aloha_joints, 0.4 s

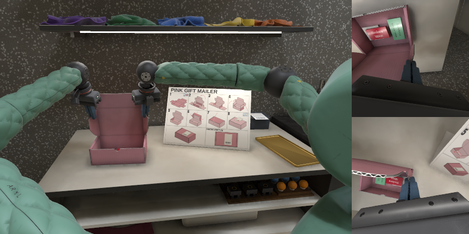R joints 112 19 -99 81 -88 83 59, 919 28 188, 35 -2 -94, 4 -100 3, 2. L joints 105 37 -91 72 99 -81 -7, 998 242 187, 27 -20 -94, 67 74 4, 2. Torso joints 463. Base. Camera -30 325 505, 86 -41 -32, -43 -90 0
[1.832, 0.643, -1.588, 1.250, 1.727, -1.411, -0.125, 0.02, 1.950, 0.336, -1.721, 1.409, -1.539, 1.443, 1.026, 0.02, 0.463, 0.000, 0.000, 0.000]

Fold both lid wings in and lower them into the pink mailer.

[1.838, 0.786, -1.631, 1.561, 1.468, -1.142, 0.544, 0.00, 2.013, 0.275, -1.836, 1.538, -1.763, 1.468, 1.674, 0.00, 0.461, 0.000, 0.000, 0.000]
